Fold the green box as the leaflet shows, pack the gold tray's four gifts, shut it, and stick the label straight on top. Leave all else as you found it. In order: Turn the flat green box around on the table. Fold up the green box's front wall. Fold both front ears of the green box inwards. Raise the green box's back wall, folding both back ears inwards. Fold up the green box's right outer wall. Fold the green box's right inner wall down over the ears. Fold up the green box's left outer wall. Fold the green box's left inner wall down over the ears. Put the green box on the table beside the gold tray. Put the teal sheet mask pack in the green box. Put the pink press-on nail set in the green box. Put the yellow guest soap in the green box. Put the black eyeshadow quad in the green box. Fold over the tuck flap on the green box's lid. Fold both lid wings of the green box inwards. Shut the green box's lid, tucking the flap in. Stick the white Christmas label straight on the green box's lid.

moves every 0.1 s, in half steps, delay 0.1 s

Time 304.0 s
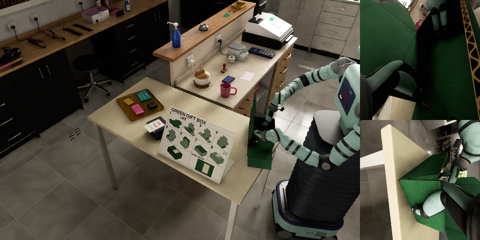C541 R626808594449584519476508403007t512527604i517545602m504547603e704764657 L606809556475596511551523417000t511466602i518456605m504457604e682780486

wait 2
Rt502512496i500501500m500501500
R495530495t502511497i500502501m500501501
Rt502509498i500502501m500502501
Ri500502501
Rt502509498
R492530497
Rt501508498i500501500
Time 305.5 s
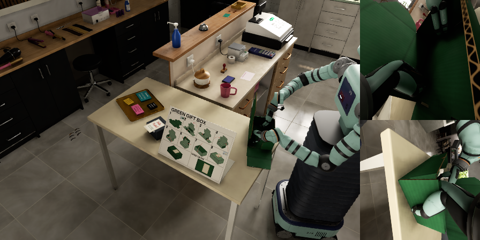C541 R626808594452586518477508403011t512526604i517549604m504551604e703763658 L606809557475596511551523417000t510465602i518456605m504457604e682780486

hold
hold
hold
hold
R493522495501500508500
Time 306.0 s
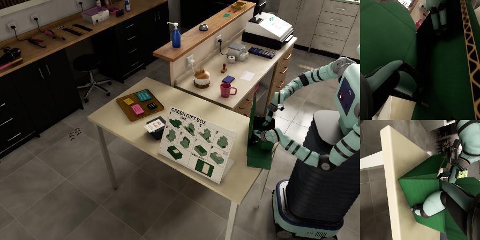C541 R626808594450585519477508403011t513526604i517549604m504551604e704763657 L606809557475596511551523417000t510465602i518456605m504457604e682780486

R489536493502500514500
R491536495503500510500
hold
R490504501500500500500t500509498 L490504499500500498500
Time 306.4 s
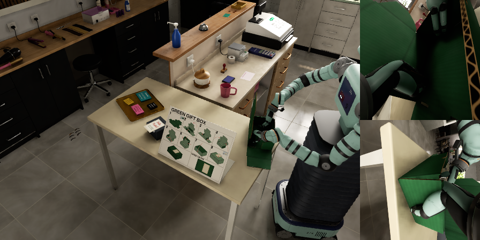C541 R626808593447583518477506403013t513524604i517549604m504551604e704764657 L606809557475596511551522417000t510465602i518456605m503456604e682780486

hold
hold
hold
hold
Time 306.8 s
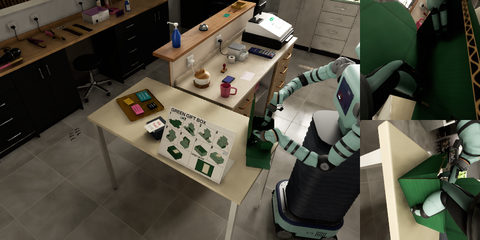C541 R624808594449584518477507403012t513525604i517549604m504551604e704763657 L605809556475596511551523417000t511466602i518456605m504456604e682780486

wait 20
Lt503481492
hold
hold
hold
hold
hold
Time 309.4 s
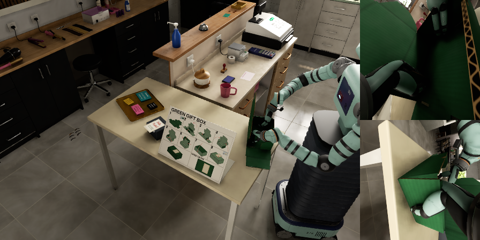C541 R625808594449584518477507403012t514525604i517549604m504551604e704763657 L605809556475596511552522417000t510465602i518456605m503456604e682780486

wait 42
Lt503481490i498516492m501507496
hold
hold
hold
hold
hold
hold
hold
hold
hold
hold
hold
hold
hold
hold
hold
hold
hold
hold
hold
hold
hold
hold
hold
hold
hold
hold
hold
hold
Lt504481491m499507496
hold
Rt500510498i500499500m500499500
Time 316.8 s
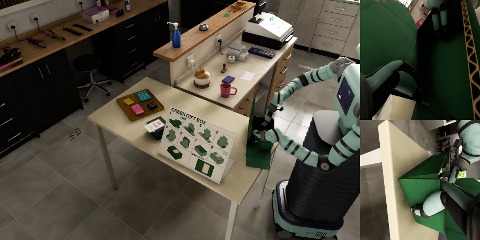C541 R625808594449584518477507403012t514525604i517549604m504551604e704763657 L605809556475596511552522417000t511465602i519456605m504456604e682780486

R500508496t501515496i500496499m500498500
R500512496t501516495i500495498m500497499
R498516496m500498499
R498518496
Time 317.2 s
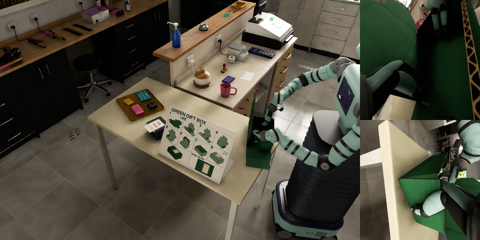C541 R625808594449584518477507403009t513526604i517546603m504549604e704763657 L605809556475596511552522417000t511465602i519456605m503456604e682780486

Ri500499500
hold
hold
L502506500498506500500
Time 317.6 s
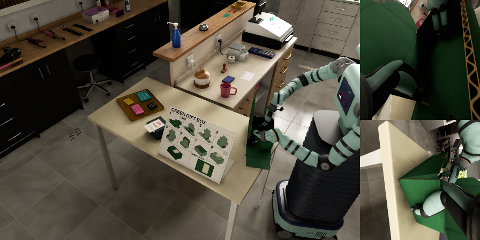C541 R625808594450584518477507403008t513526604i518545603m504548603e703763657 L605809556475596511552522417000t511465602i519456605m503456604e682780486

L504504498494514499500
L507502495490522501500
L509502491488528501500
L509500489488532501500
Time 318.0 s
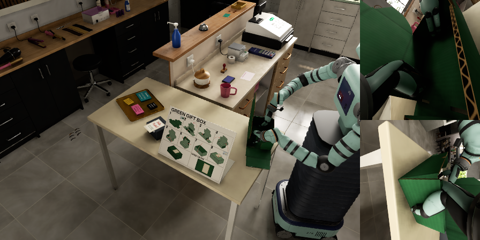C541 R625808594450585518477507403008t513526604i518545603m504548603e703763657 L606809555475597508541518411000t510466602i519456605m503456604e679778483

L509498489486532500500
L510498487486532502500
L508498485485532504500t503484494i498512495m501505498
L504498484487532505500t500494498i499504498m500501499
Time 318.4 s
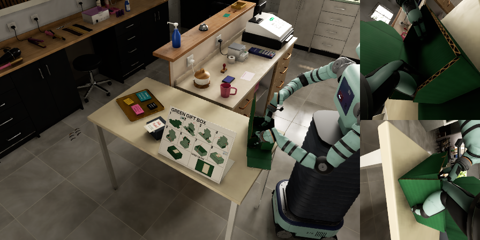C541 R625808594450584518477507403008t513527604i518546603m504548603e703763657 L608809552475597504519509402000t511466602i518456605m503457604e674774478

L502498484489532505500t499500500i500499500m500499500
L500498482491532505500t499501500i501499500m499498500
L500498482493530505500t499501500i501499500m500498500
L498498484495524505500t500502500i500498500m500497500
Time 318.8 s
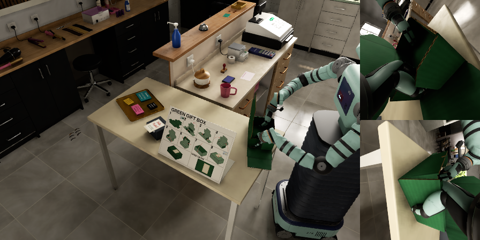C541 R625808594450585518477507403007t513527604i518546603m504548603e703763657 L609809548472596503495502400001t511468603i519454606m503455604e670770474

L499498490498518504500t500506500i500493500m500493500
Lt501515501i500486500m500487501
L498496498500502500500t501513501i499488500m500488501
L500488498t501509501
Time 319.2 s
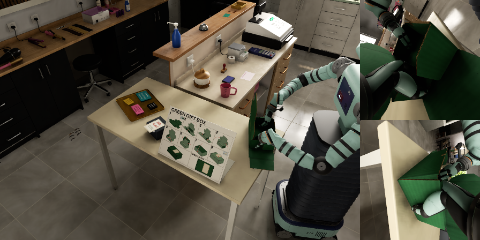C541 R625808593450585518477507403006t512529603i518546603m504548603e703763657 L609808546470595505484500401021t511478604i519444606m503445605e668769473

L504474498t501502501
L506454497
L509436493e492484485
L517428496
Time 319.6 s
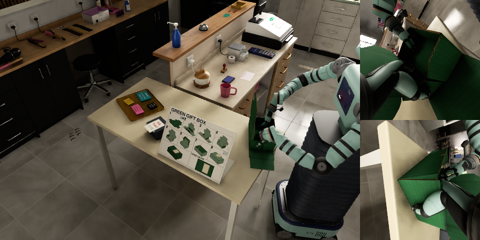C541 R625808593450585518477507403006t512529603i518546603m504548603e703763657 L610801546469595504484500401030t512483605i518440605m503440605e667767471

L528430501
L545444507500500502500
L562458517
R500516500 L577474527502502502500
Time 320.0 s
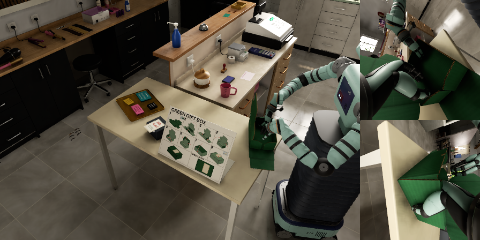C541 R625808593450585518477507403006t512529603i518546603m504548603e703763657 L618787547468595504485499401030t512482605i518440605m503440605e666764466

L585490534502502504500e524526505
L584506540502500504500e530536518
L577518543502500504500e533538524
L562528540
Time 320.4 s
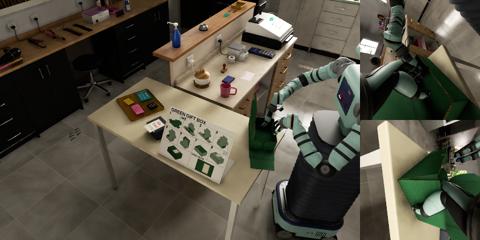C541 R625808593450585518477507403006t512529603i518546603m504548603e703763657 L636787555465593505484500401030t512482605i518440605m503440605e671768467

L545536529500500502500
L522540519
L503540508
L496532504
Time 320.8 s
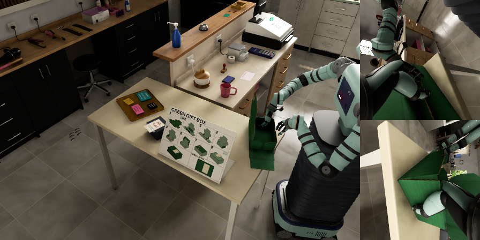C541 R625808593450585518477507403006t512529603i518547603m504548603e703763657 L644795561463593505484499401030t512482605i518440605m503440605e678775471

L496518502
L498508500
hold
hold
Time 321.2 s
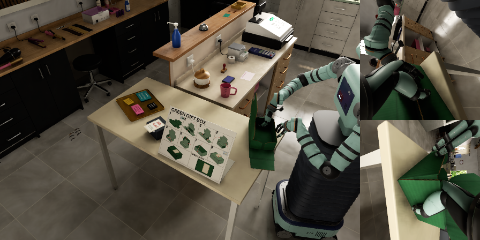C541 R625808593450585518477507403006t512529603i518547603m504548603e703763657 L643799561463593505484499401030t512482605i518440605m503440605e680776472

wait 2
L498498500
L496498502
L496498502
hold
Lm500499500
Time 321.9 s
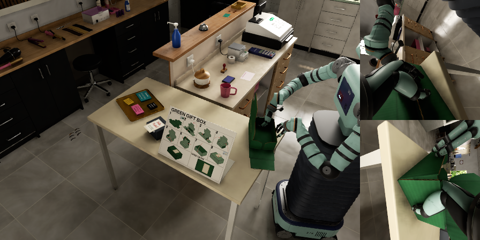C541 R625808593450585518477507403006t512529603i518547603m504548603e703763657 L643799561463593505484499401030t512482605i518440605m504440605e679776472

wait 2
L494498501
L488498503
L484498502
L481498504m500498501
L481500504m499498501
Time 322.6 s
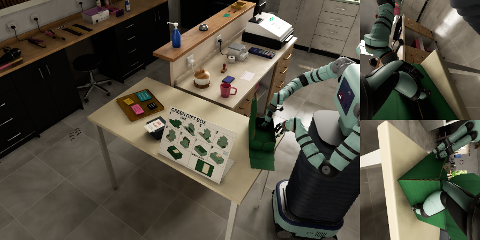C541 R625808593450585518477507403006t512529603i518547603m504548603e703763657 L641799561464593505484499401029t512482605i518440605m504440605e678775472

L484500502m499497501
L484500502
Lm498495502
R500516498499498506500 L490500501
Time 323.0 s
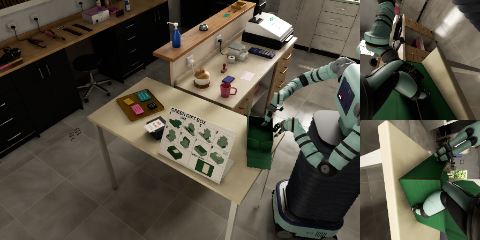C541 R625809594450585519476508403007t512527604i518546603m504548603e703763657 L639799562464593506484500401029t512482605i518440605m505442604e676775473

Lm498494502
Lm497493502
hold
Lm497492503
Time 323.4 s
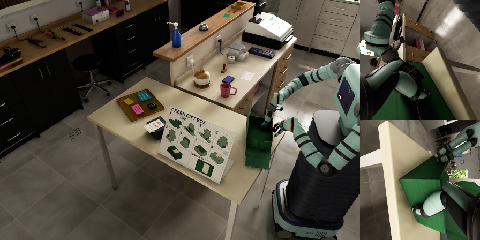C541 R625809594450585519476508403007t512527604i518546603m504548603e703763657 L639798562464593506484500401029t512482605i518440605m504442604e676774473

hold
hold
R498518496 Lm498491503
R498522496
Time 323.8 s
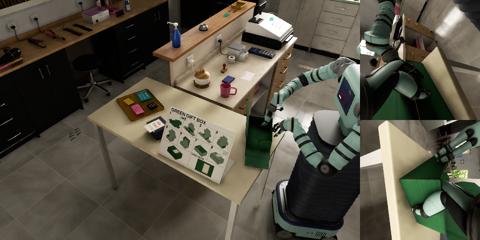C541 R625809594450585519476508403008t512527604i518546603m504548603e703763657 L639798562463593506484500401029t512482605i518440605m503442605e676774473

R498524496 Lm498490503
R498526496 Lm498490502
hold
R498526498 Lm498489502
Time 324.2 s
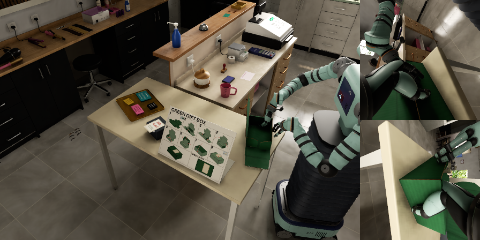C541 R625809594451585519477508403008t511526604i518545603m504548603e703763657 L639798562463593506484499401029t512482605i518440605m503441605e676774473

R498526498
hold
Lm498489503
hold
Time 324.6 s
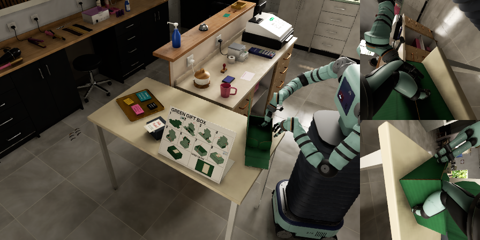C541 R625809594451585518477508403008t511526604i518545603m504548603e702763657 L639798562463593506484500401029t512482605i518440605m503440605e676774473

Lm498488503
hold
Rt504518494i500498499m500499500 Lm499489502
R496522498497500510500t504520493i500497499 L500500502500496500500
R496516496495502509500m500498500 L510496499500494500500e520512502
R495510495493504511500i499497499 L521488492500490500500e525514497
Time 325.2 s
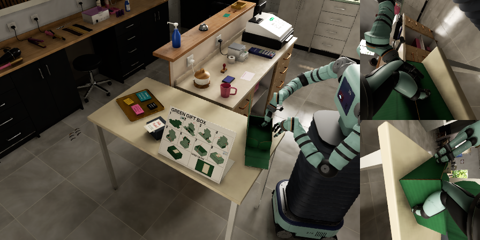C541 R625809594451585518476507403007t511526604i518544602m504547603e703763657 L639798562463593505485500401032t512482605i518440605m503436606e677775473

R495504495493504511500m500499499 L526478483500488498500m499497500
R495502495493502509500 L518460468500490496500m500505499
R495500493495498507500i500495498 L501442456501492494500t500504500i500496500m501505498
R497500494497494508500 L484442450505490489500t500509500i500490500m501499499
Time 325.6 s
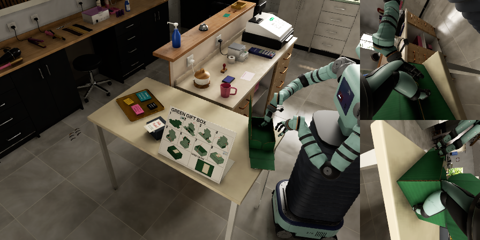C541 R624809593450585515473502404005t512530603i517546603m504548603e705765657 L644793558464593503492500400034t512482605i518440605m502431607e680776470

R499500494497492506500i500494497 L472454444508486485500t500511500i500489500m501494499e491474457
R501500494500490504500 L467470440512482481500e505480454
R503500494500490504500 L465484437515478478500e518486452
R503500494500492504500 L465492435517476476500e522488454
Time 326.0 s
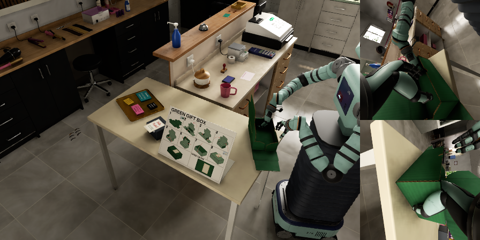C541 R624808592448585512478500402005t512530603i517547603m504549603e703763657 L638784546474596506503507400051t512492605i518429606m503429605e678771461

R503502494500494504500t502512496i500496498 L463494437517476476500e521488458
R502500498t501504499i500499500m500499500 L463494437517476478500e520488464
R502498500t500499500i500501500m500501500 L465494437515476478500e520488468
R504496502t501499500i500501500m500501500 L467496440515476476500
